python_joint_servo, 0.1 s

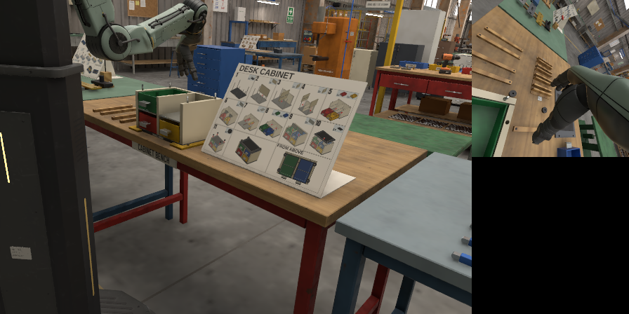R joints 39 15 100 29 -90 -64, 562 -262 1045, 7 -17 -98, 89 46 -1, 115, tips 19 -13 147, 27 126 149, 5 126 150, -16 126 145. Torso joints 836. Base. Camera -857 -478 1233, 94 1 -34, 3 -100 6
arm.servo_j([0.684, 0.265, 1.738, 0.506, -1.564, -1.116])
arm.gripper.move(0.115)
arm.move_thumb(0.019, -0.013, 0.147)
arm.move_index(0.027, 0.126, 0.149)
arm.move_middle(0.005, 0.126, 0.150)
arm.move_ring(-0.016, 0.126, 0.145)
torso.move(0.836)
base.move(0.000, 0.000, 0.000)

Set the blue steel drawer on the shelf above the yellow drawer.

arm.servo_j([0.686, 0.263, 1.742, 0.507, -1.567, -1.117])
arm.move_thumb(0.019, -0.013, 0.148)
base.move(0.044, -0.001, -0.052)
